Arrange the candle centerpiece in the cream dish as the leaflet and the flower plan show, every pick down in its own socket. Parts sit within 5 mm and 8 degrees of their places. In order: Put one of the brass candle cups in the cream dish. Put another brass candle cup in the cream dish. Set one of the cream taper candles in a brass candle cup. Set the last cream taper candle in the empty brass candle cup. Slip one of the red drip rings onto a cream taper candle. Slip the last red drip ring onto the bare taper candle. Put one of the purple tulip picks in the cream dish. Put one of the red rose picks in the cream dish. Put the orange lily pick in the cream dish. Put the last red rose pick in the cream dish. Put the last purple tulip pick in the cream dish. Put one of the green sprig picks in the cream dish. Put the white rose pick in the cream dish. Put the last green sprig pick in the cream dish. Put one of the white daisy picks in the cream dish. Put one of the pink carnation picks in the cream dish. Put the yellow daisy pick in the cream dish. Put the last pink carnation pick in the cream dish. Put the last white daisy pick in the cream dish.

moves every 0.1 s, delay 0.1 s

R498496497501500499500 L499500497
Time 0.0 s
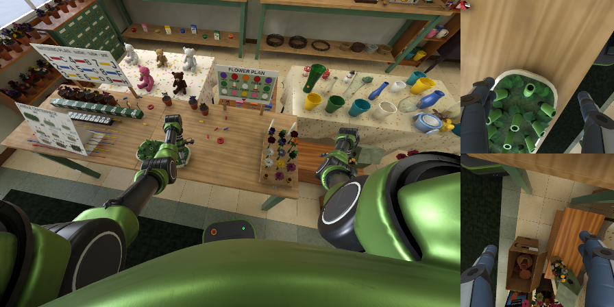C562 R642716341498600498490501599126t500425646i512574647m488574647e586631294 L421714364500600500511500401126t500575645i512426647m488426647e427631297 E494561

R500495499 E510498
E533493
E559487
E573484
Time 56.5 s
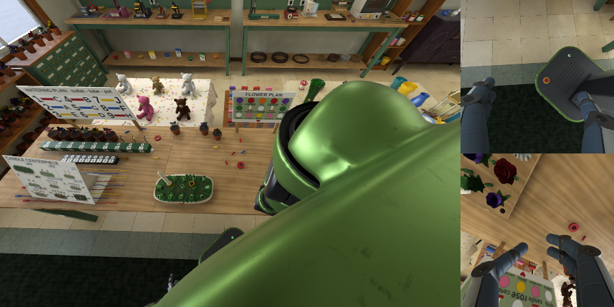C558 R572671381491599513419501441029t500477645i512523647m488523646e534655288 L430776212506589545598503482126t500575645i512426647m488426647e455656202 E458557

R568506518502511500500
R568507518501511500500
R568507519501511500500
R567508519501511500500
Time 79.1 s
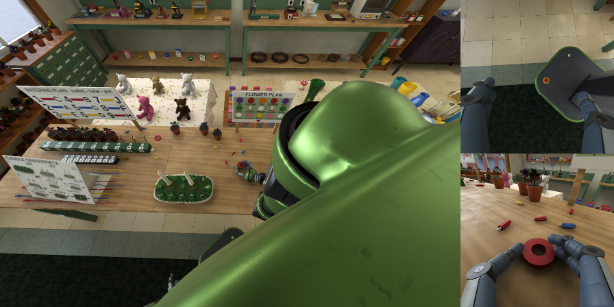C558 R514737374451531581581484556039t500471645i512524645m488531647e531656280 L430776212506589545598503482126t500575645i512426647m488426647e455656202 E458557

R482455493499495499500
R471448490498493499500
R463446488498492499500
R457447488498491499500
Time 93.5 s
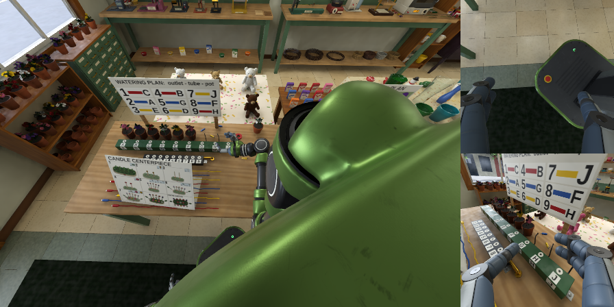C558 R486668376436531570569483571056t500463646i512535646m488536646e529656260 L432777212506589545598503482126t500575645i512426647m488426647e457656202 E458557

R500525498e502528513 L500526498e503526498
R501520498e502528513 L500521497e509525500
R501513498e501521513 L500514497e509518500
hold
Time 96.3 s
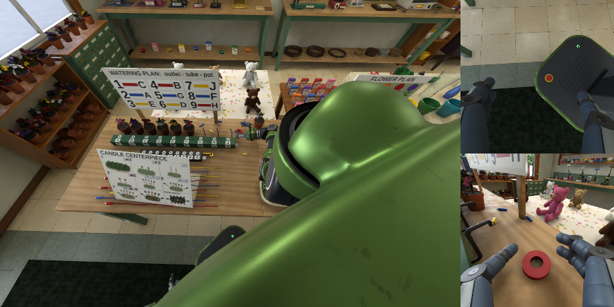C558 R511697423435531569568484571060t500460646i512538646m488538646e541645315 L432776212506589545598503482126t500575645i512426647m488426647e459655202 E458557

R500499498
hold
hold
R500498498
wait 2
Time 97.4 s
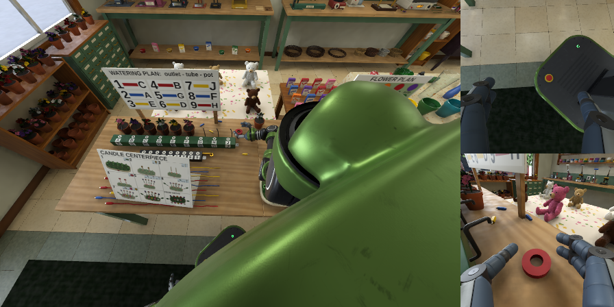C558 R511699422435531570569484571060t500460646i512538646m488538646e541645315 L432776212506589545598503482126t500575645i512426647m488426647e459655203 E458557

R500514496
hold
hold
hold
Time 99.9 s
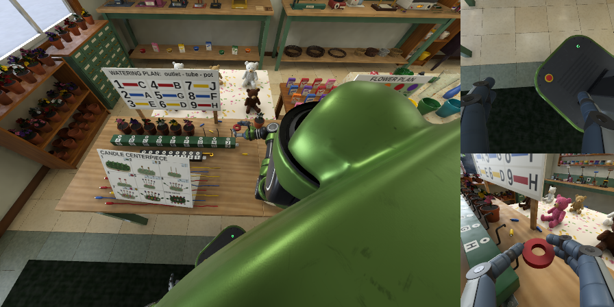C558 R506680410436532570569483571039t500471645i512522645m488532647e535653296 L432776212506589545598503482126t500575645i512426647m488426647e459655203 E458557

R456479459
R452482458
R451483457
R450483458
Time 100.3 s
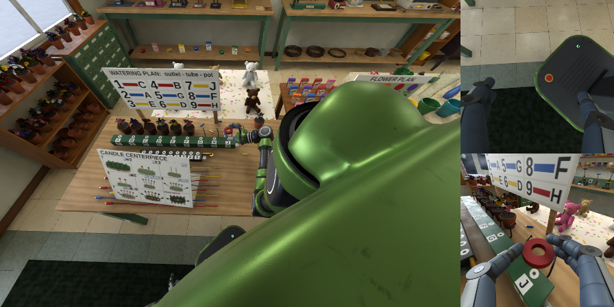C558 R492673397436532570569483571039t500471645i512522645m488532647e531656282 L432776212506589545598503482126t500575645i512426647m488426647e459655203 E458557

R451483458
R452483458
R455482459
R463482465
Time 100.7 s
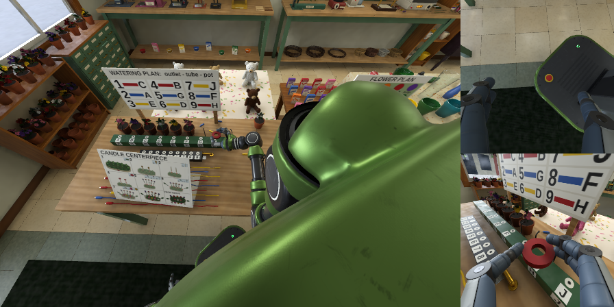C558 R474667384436532570569483571039t500471645i512522645m488532647e530656268 L432776212506589545598503482126t500575645i512426647m488426647e459655203 E458557

R472484472
R483490482
R492495491500500500500
hold
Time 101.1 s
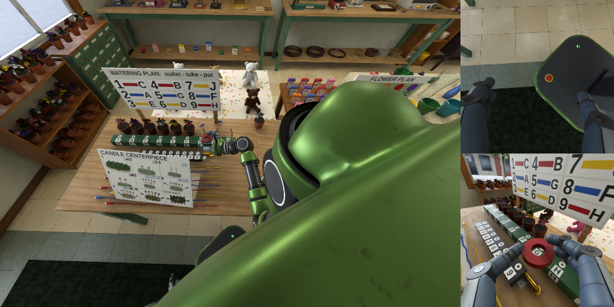C558 R464661374436532570569483571039t500471645i512522645m488532647e532656262 L432776212506589545598503482126t500575645i512426647m488426647e459655203 E458557

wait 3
Rm500488497
R501501498
hold
hold
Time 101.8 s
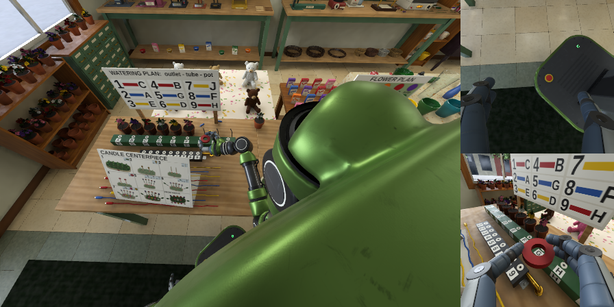C558 R463661374436532570569483571039t500471645i512522645m488531647e533656261 L432776212506589545598503482126t500575645i512426647m488426647e459655203 E458557

R500501498
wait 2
R500499498 L500500498
R500494498e497495513 L500495498e502494498
R500486498e497487513 L500487497e501486497
R500478498e497479513 L500479497e501478498
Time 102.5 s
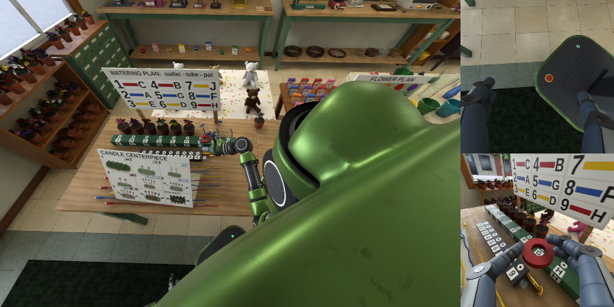C558 R463661373436532570569484571039t500471645i512522645m488531647e533656261 L432775212506589545598503482126t500575645i512426647m488426647e459655203 E458557

R500471498e497476514 L500472497e505474498
R500469498e497475514 L500470498e508473499
R501470498e497475514 L501471498e506473498
R501473498e497475514 L501474498e503473497
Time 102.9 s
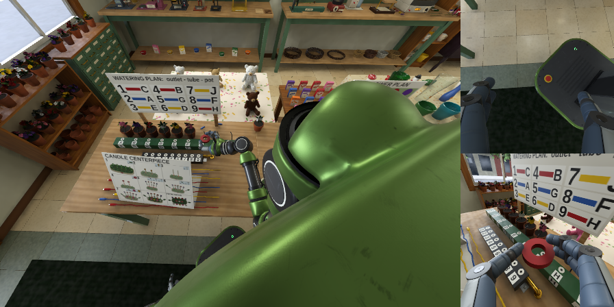C558 R463660373436532570569483571039t500471645i512522645m488531647e533656261 L432774212506589545598503482126t500575645i512426647m488426647e460655203 E458557

R501473498e497475514 L500474497e502473497
R500474498e497475514 L500475497e501474497
R500474498e497475514 L500476497e501474497
R500475498e497475514 L500476497e501474496
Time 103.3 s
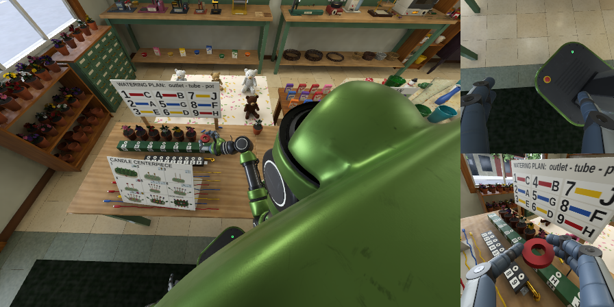C558 R463659373436532570569483571039t500471645i512522645m488531647e533656261 L432774212506589545598503482126t500575645i512426647m488426647e461655203 E458557

R500474498e497475514 L500475497e501474497
R500474498e497475514 L500475497e501474496
R500476498e497475514 L500477498e499474496
R500481498e497475513 L500482497e494475494
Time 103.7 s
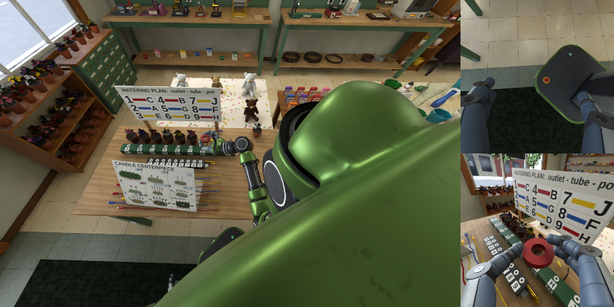C558 R463659373436532570569483571039t500471645i512522645m488531647e533656261 L432774212506589545598503482126t500575645i512426647m488426647e461655203 E458557

R500489498e497483513 L500490497e494483494
L500496497
hold
hold
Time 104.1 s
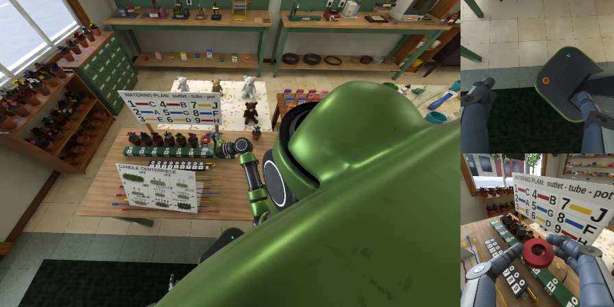C558 R463661373436532570569483571039t500471645i512522645m488531647e533656260 L433776212506589545598503482126t500575645i512426647m488426647e459656203 E458557

hold
hold
B498498500
B494494500
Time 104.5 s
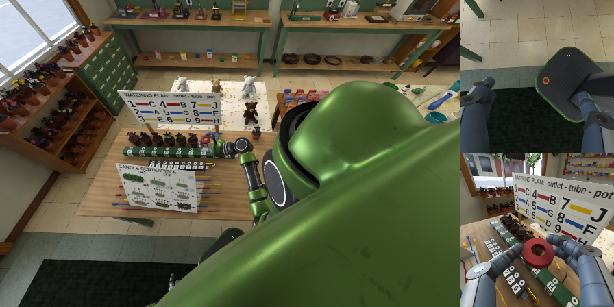C558 R463661373436532570569483571039t500471645i512522645m488531647e533656260 L432775212506589545598503482126t500575645i512426647m488426647e459655203 E458557

B489489500
B484483500
B479477501
B474472501
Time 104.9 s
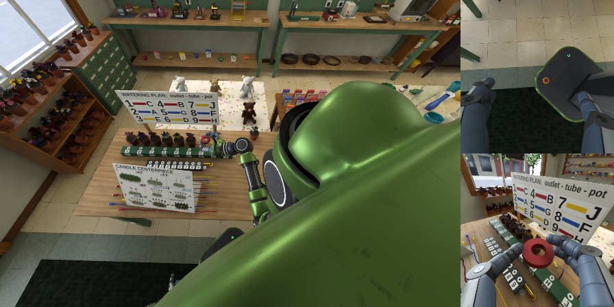C558 R464661373436532570569483571039t500471645i512522645m488531647e536656260 L433776212506589545598502482126t500575645i512426647m488426647e463655203 E458557

B470468500
R501500498 B466464499
B463460500
B459456501
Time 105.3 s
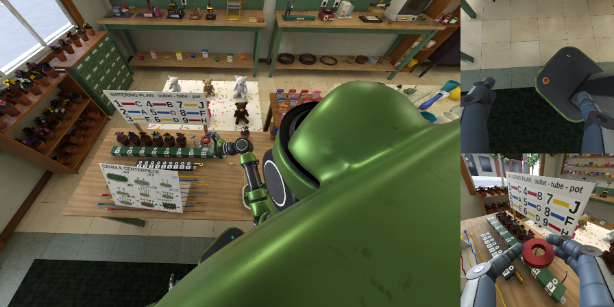C558 R463661373436532570569483571039t500471645i512522645m488531647e533656260 L433775212506589545598503482126t500575645i512426647m488426647e459656203 E458557

B457453500
B455451499
B453449499
B452448499
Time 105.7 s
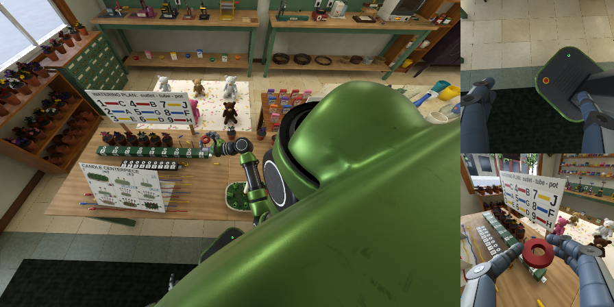C558 R463661373436532570569483571039t500471645i512522645m488531647e533655260 L433776212506589545598502482126t500575645i512426647m488426647e460655203 E458557

B451447500
B451447500
B452448499
B453449499
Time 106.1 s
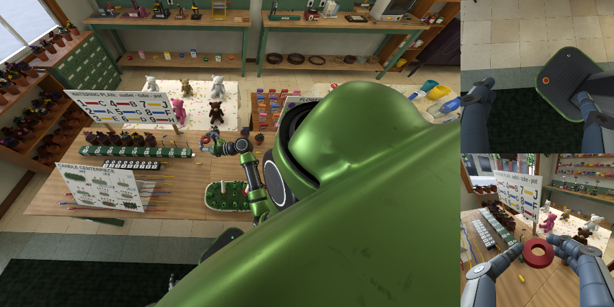C558 R463661373436532570569484571039t500471645i512522645m488531647e533655260 L433775212506589545598503482126t500575645i512426647m488426647e459655203 E458557

B454451499
B457453499
B460456500
B462459500
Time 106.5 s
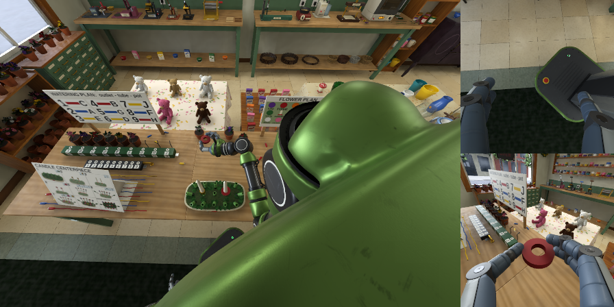C558 R463661373436532570569484571039t500471645i512522645m488531647e533655260 L432775212506589545598503482126t500575645i512426647m488426647e459655203 E458557

B466463499
B470467499
B474472500
B479477500
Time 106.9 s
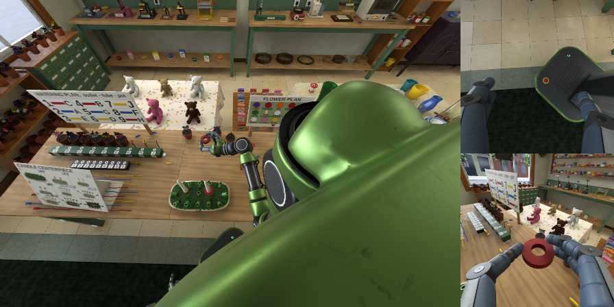C558 R463661373436532570569484571039t500471645i512522645m488531647e532655260 L432775212506589545598503482126t500575645i512426647m488426647e459655203 E458557

B484482499
B489488499
B493493500
hold
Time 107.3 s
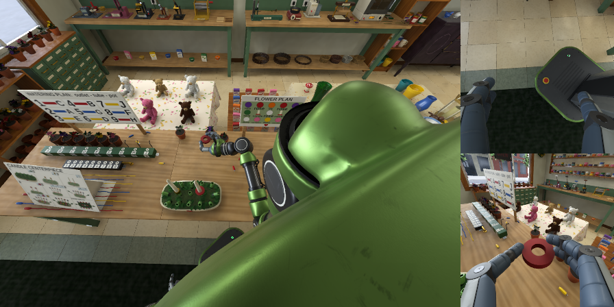C558 R463661373436532570569484571039t500471645i512522645m488531647e532655260 L432775212506589545598503482126t500575645i512426647m488426647e459655203 E458557

hold
hold
hold
hold
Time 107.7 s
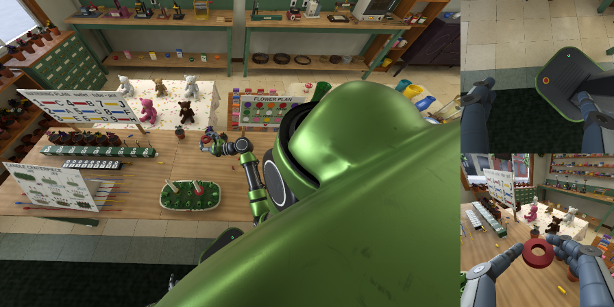C558 R464661373436532570569483571039t500471645i512522645m488531647e534655260 L433775212506589545598503482126t500575645i512426647m488426647e460655203 E458557

R496489493
R489479487500499500500 L501501497
R477475475501498500500
R468478465501497500500
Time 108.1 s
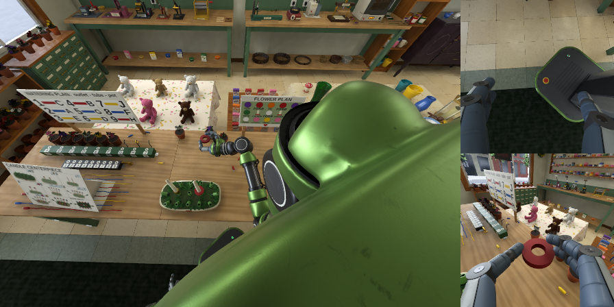C558 R461657371436532569568483571039t500471645i512522645m488531647e534655259 L433775212506589545598503482126t500575645i512426647m488426647e460655203 E458557

R461485458500496501500
R458491455500495501500
R457496453500495501500
R456499453501495501500
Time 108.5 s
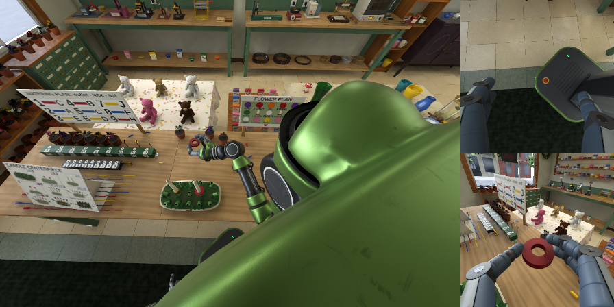C558 R450652360433532567566484573039t500471645i512522645m488531647e538655257 L433775212506589545598503482126t500575645i512426647m488426647e461655203 E458557

R456502452501495501500
R455503453501494501500
R456505453500495501500
R456508453500496501500
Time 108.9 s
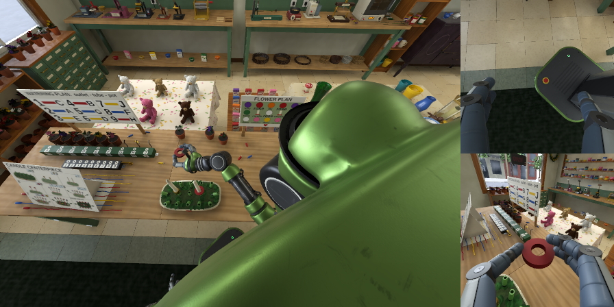C558 R435652344429531564562483577039t500471645i512522645m488531647e544654258 L433775212506589545598503482126t500575645i512426647m488426647e461655203 E458557

R458514454500497500500
R461520458
R470524467500498500500
R480525477
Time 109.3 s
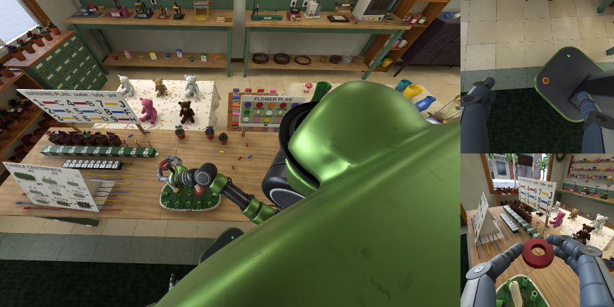C558 R420656329427530562560484579039t500471645i512522645m488531647e546654263 L433775212506589545598503482126t500575645i512426647m488426647e461655203 E458557

R490519487
hold
hold
hold
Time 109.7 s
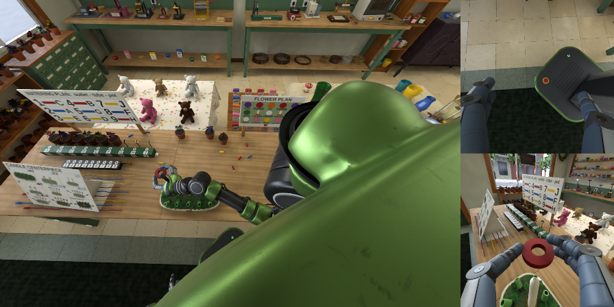C558 R415662324427530561559484579039t500471645i512522645m488531647e546655265 L433775212506589545598503482126t500575645i512426647m488426647e461655203 E458557

R500501498
hold
R502502496
R506504492
R509506489
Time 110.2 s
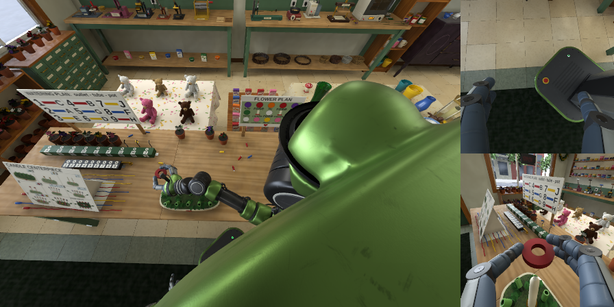C558 R415663324426530561559484579039t500471645i512522645m488531647e546655265 L433775212506589545598503482126t500575645i512426647m488426647e461655203 E458557

R511508487
R511510487
R510512488
R507514490
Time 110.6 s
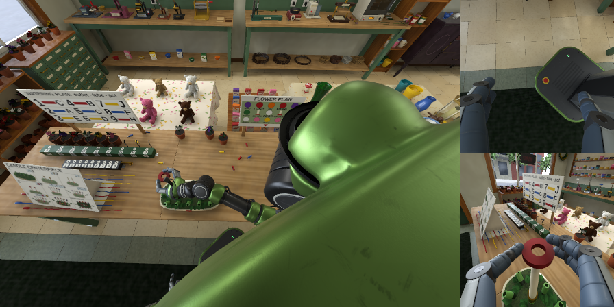C558 R419665321426530561559484579039t500471645i512522645m488531647e551654263 L433775212506589545598503482126t500575645i512426647m488426647e461655203 E458557

R504517492
R502523494
R501530496
R500536497500500499500
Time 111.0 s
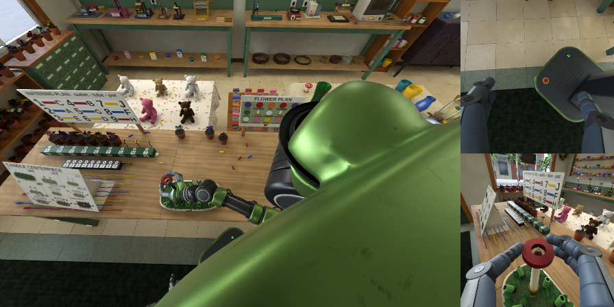C558 R421671319426530560559484579039t500471645i512522645m488531647e554653262 L433775212506589545598503482126t500575645i512426647m488426647e461655203 E458557

R500539497
R499540498
R500541497
R500541498
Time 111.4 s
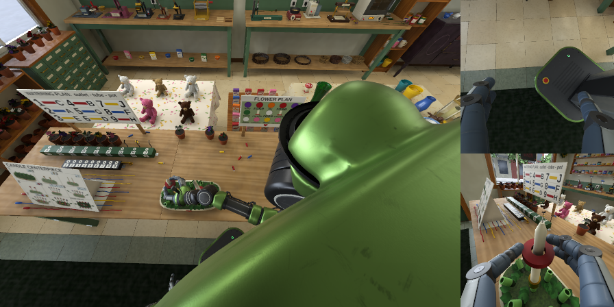C558 R421685319426531560558484579039t500471645i512522645m488531647e553653263 L433775212506589545598503482126t500575645i512426647m488426647e461655203 E458557

R500541497
R500537498
R500532497
R500527498
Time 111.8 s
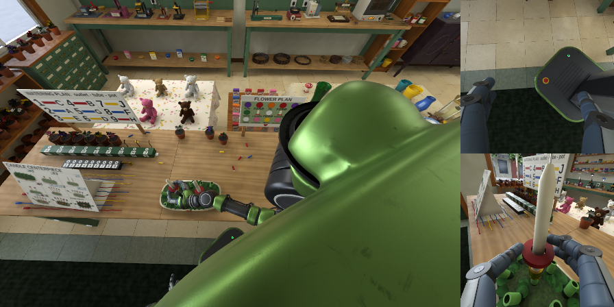C558 R421699319427531561559484579039t500471645i512522645m488531647e550654264 L433775212506589545598503482126t500575645i512426647m488426647e461655203 E458557

R500524497
R500520498
R500515497
R500510498
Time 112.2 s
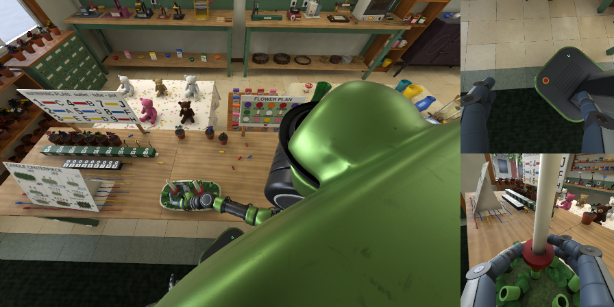C558 R421706319427531561559484579039t500471645i512522645m488531647e548654265 L433775212506589545598503482126t500575645i512426647m488426647e461655203 E458557

hold
hold
hold
hold
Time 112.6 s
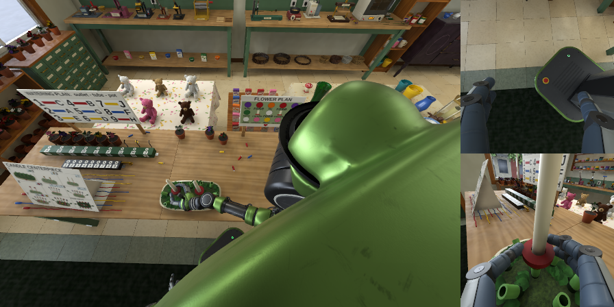C558 R421707319427531560559484579039t500471645i512522645m488531647e547654265 L433775212506589545598503482126t500575645i512426647m488426647e461655203 E458557

hold
Rt500503500m500494499
Rt500500501m500499500
Rt500499500i500502500m500502500
Rt500498499i500503500m500503500
